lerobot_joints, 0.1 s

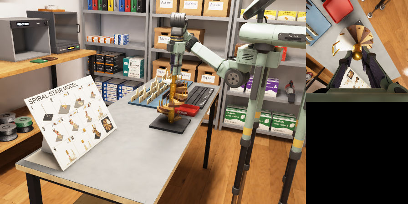R joints 10 113 -60 105 -58 110 -133, 480 300 299, 0 0 -100, -87 49 0, 26. Torso joints 608. Base. Camera -67 1512 604, 45 -83 -34, -87 -49 4
{"j1.pos": 9.8, "j2.pos": 113.2, "j3.pos": -59.9, "j4.pos": 105.1, "j5.pos": -57.9, "j6.pos": 110.1, "j7.pos": -133.2, "grip.pos": 22, "t1.pos": 607.7, "forward.pos": 0.0, "left.pos": 0.0, "turn_left.pos": 0.0}

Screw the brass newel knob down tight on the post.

{"j1.pos": 13.0, "j2.pos": 118.6, "j3.pos": -63.2, "j4.pos": 105.0, "j5.pos": -54.3, "j6.pos": 105.1, "j7.pos": -110.8, "grip.pos": 0, "t1.pos": 607.5, "forward.pos": 0.0, "left.pos": 0.1, "turn_left.pos": 0.0}
